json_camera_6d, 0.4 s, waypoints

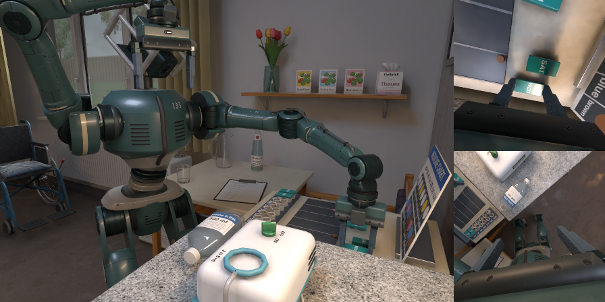R -138 -155 675, 0 97 23, -83 13 -54, 110. L 331 243 756, 0 97 23, 86 11 -49, 55. Base. Camera 1287, 0 -97 -23
{"right": {"position": [-0.138, -0.155, 0.675], "rotation": [0.555, 0.188, -0.810, -0.832, 0.127, -0.540], "gripper": 0.110}, "left": {"position": [0.331, 0.243, 0.756], "rotation": [0.505, -0.195, 0.841, 0.863, 0.114, -0.492], "gripper": 0.055}, "base": [0.000, 0.000, 0.000]}

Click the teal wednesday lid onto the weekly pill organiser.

{"right": {"position": [-0.138, -0.155, 0.675], "rotation": [0.555, 0.188, -0.810, -0.832, 0.127, -0.540], "gripper": 0.110}, "left": {"position": [0.327, 0.212, 0.758], "rotation": [0.504, -0.195, 0.841, 0.863, 0.113, -0.492], "gripper": 0.044}, "base": [0.000, 0.000, 0.000]}
